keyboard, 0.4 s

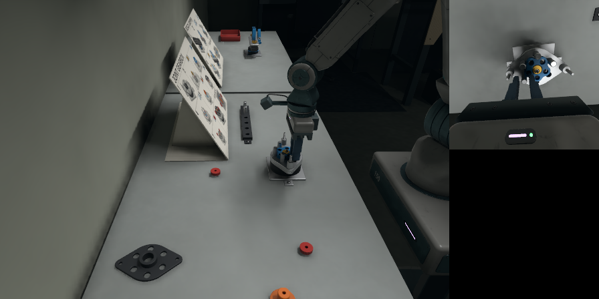R 185 486 724, -1 100 0, 1 0 100, 20. Camera 563, -1 55 84, 100 1 0

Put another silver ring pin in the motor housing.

> a10 r43 w33 z7
